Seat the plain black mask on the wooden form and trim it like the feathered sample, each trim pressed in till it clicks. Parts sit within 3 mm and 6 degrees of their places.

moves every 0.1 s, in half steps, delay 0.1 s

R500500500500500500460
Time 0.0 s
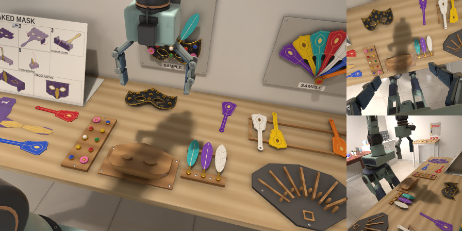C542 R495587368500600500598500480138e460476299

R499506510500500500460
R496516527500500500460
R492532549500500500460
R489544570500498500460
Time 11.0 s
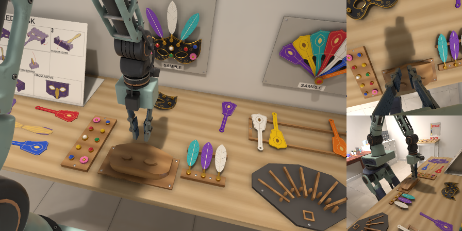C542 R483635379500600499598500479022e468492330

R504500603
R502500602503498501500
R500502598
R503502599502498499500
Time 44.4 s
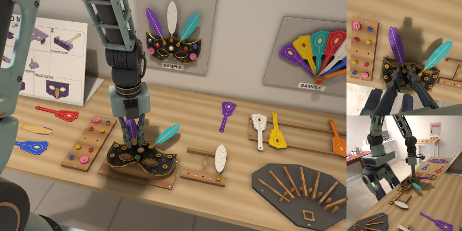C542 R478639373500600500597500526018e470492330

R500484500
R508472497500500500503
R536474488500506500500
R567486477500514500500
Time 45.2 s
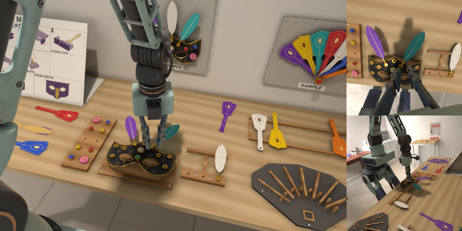C542 R495634367500600500599500513021e477490323

R599510468499522498500
R596516468500522500500
R594522469500522500500
R593524470499522498500
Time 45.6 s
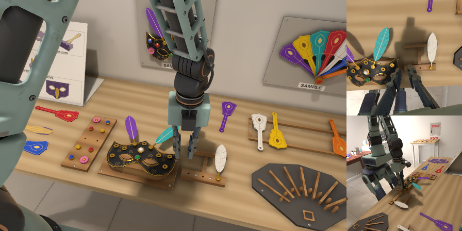C542 R517636360499600500600501496021e488493320

R587524471501520497500
R579524474502518499500
R554524481500512500500
R531522489499506498500
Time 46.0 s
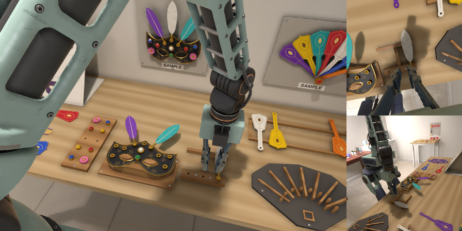C542 R536641353499600500598501481021e499499319

R511514498
hold
hold
R500500500
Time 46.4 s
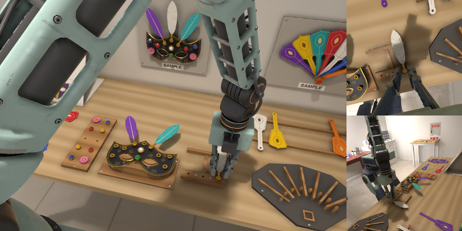C542 R540644352500600499598500478021e502502319

R500502500
R500508500
R500516500
R500518500
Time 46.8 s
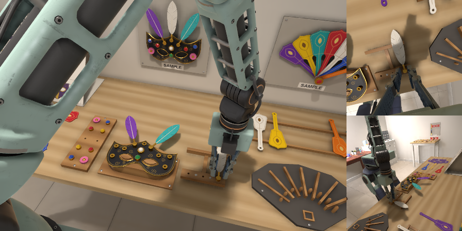C542 R540645352500600499598500478021e502503320

R500516500
R500510500
R500506500
hold
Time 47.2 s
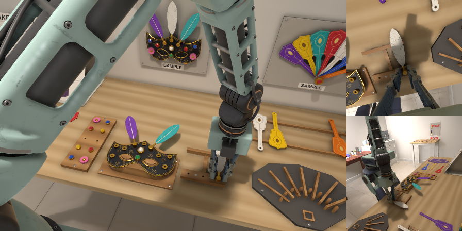C542 R540648352500600499598500478021e503505321

hold
R500500500500500500479
hold
hold
hold
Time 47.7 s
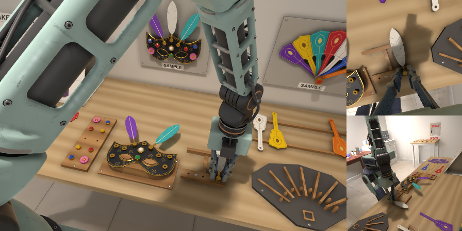C542 R540648352500600499598500478015e503505321

hold
hold
R500496500
R500484500
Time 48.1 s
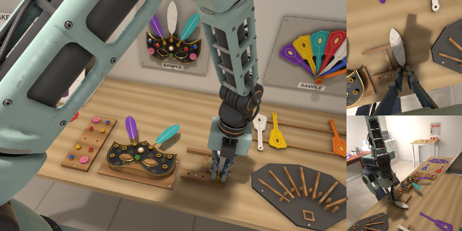C542 R540648352500600499598500478012e503505321

R494470502
R473460510
R451456523
R432456531
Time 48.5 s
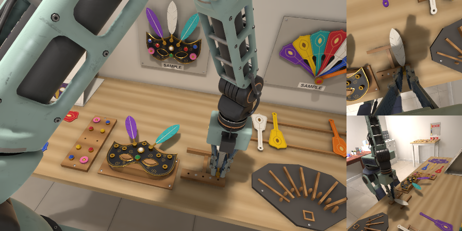C542 R538643353500600500598500478012e500501320

R421462533
R414470537
R413478539
R413486539
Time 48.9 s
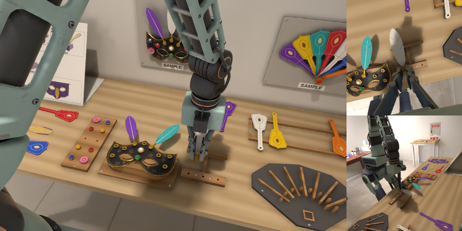C542 R521634360501600500598499478012e487493321

R413496539
R410500538
R411502540
R416502536
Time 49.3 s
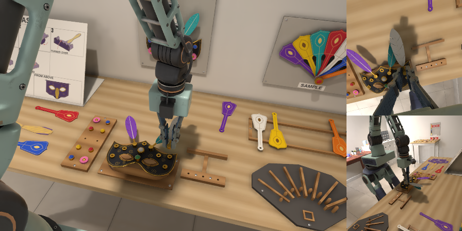C542 R502633369500600499598500478012e477491325

R427504531
R451510520
R474518512
R492514506
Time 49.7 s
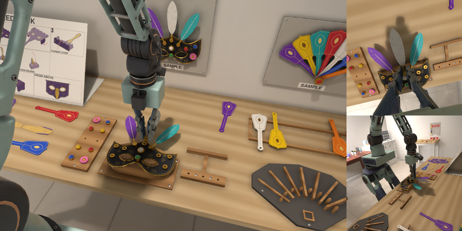C542 R486634376500600499598500478012e469491329

hold
hold
hold
R500506500
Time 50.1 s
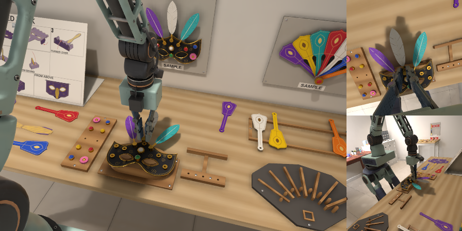C542 R485635376500600500598500478012e469492331

R500510500
R502514499
R502514499502500499500
R500516500
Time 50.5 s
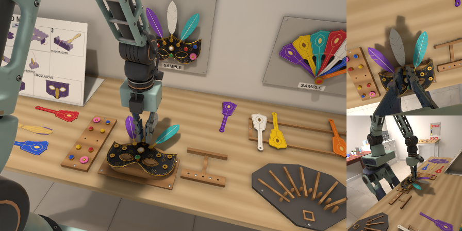C542 R485637376500600499598500478012e470494332

R500516500
R500520500
R500526500
hold
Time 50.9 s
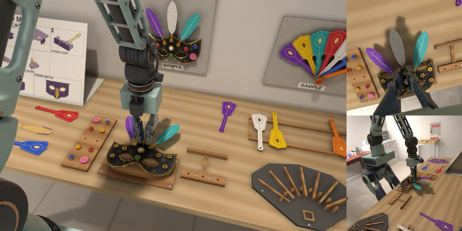C542 R485639376500600500598500478012e470494333

hold
R500512500
R500502500500500500510
R500500500500500500506
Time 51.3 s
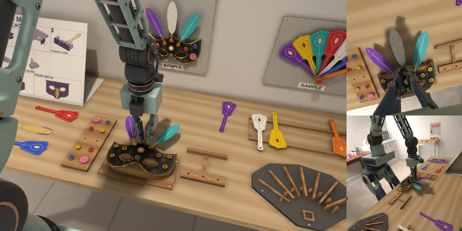C542 R485639376500600500598500478012e470494333

hold
hold
R499496498
R499482498
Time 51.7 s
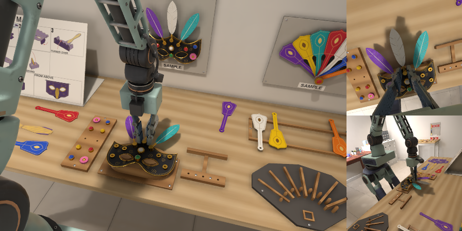C542 R485639376500600500598500478018e470494333

R496468501500498500505
R484472501500486500500
R471486500500472500500
R466496499500464500500
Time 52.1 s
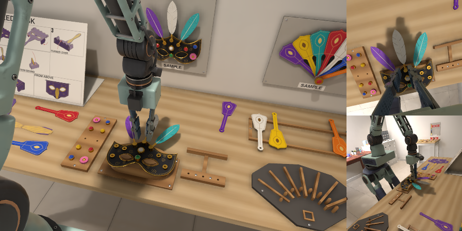C542 R484634376500600500598500482023e468491329

R465500497500464500500
R463502498500464500500
R464500500500464500500
R464500500500464500500
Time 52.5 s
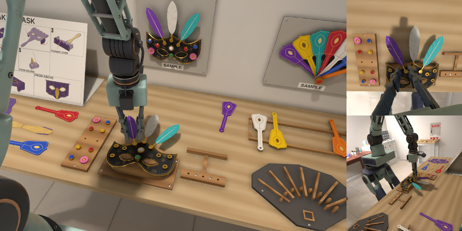C542 R476634376500600500600500509023e466490328

R466502499498464501500
R463502498498464501500
R465502497501464502500
R463500498501462502500
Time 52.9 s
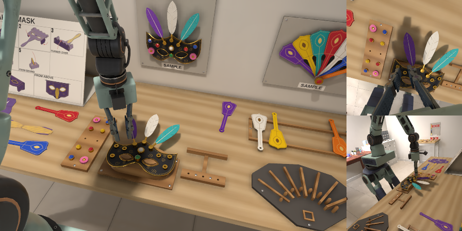C542 R468634376500600499593500536023e465490329

R466500499500464500500
R464502500500464500500
R463504498500462500500
R466506496500464500500
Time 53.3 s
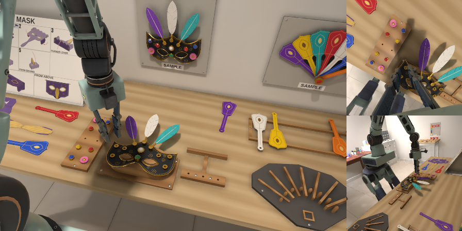C542 R460634375500600500580500560023e463490329

R466510499500464500500
R467512500498464501500
R467514500498464501500
R470518498501464502500
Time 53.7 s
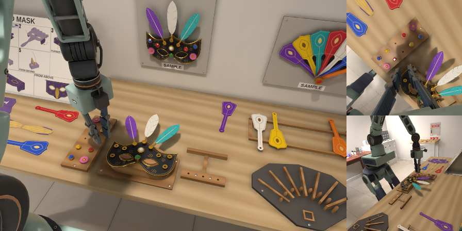C542 R453636375500600500560500580023e461491331

R469520497501462502500
R470520498500464500500
R471520500500464500500
R478522500500474500500
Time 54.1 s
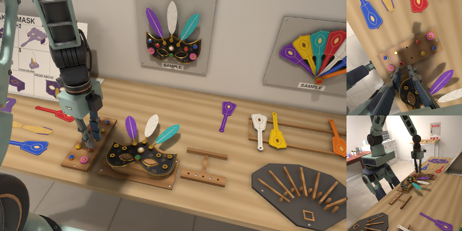C542 R446640375500600500536500593023e460493334

R487524499500484500500
R493516500
R497506499500498500500
hold
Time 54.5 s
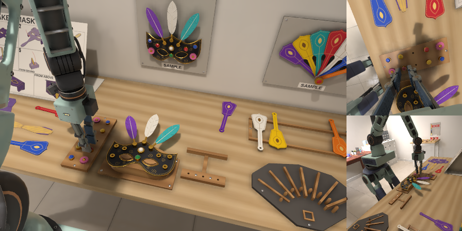C542 R442644375500600500522500597023e459496338

hold
R500506500
R499514498
R497518499
R498516501
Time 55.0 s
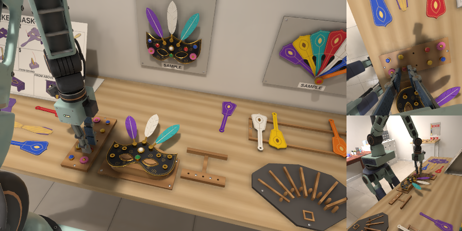C542 R442646375500600500522500597023e458497339

hold
R502504499
hold
R500502500501500502477
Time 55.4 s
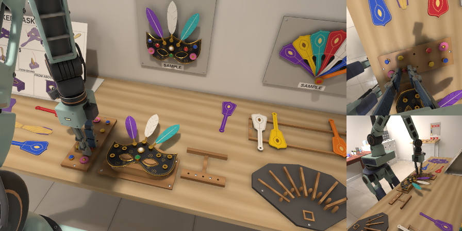C542 R442648375500600500522500597023e458499341

hold
hold
hold
hold
